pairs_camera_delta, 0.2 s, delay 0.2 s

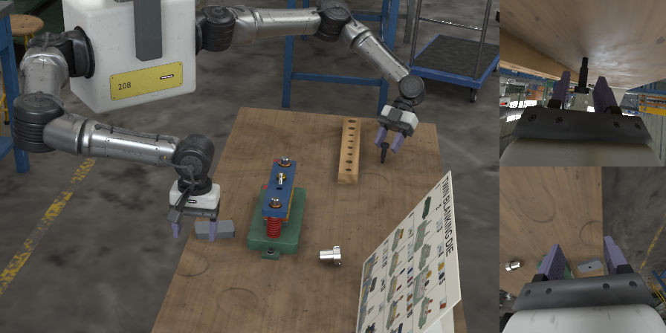R -113 132 1553, -3 87 48, -99 -9 12, 64. L 384 -61 2088, -44 89 -14, 80 31 -52, 40. Base. Camera 1003, 3 -87 -49

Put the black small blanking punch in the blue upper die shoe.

R: position x=+0 y=+0 z=+0 rotation rx=-0.1 ry=+0.0 rz=+0.0 | L: position x=+0 y=-30 z=-19 rotation rx=+5.4 ry=+0.3 rz=-3.8 | base forward=+0 left=+0 turn_left=+0.0
